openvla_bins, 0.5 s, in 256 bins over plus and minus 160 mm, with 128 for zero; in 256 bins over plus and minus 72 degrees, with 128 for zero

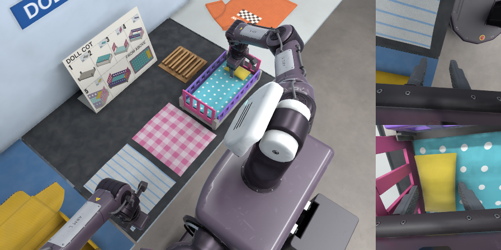R 233 -266 1470, 11 39 92, -61 75 -25, 70. L -177 331 1047, 0 51 86, 87 43 -26, 40. Base. Camera 1203, 0 -51 -86

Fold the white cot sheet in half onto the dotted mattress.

118 123 95 128 126 125 161 101 112 150 128 131 132 85 128 128 128
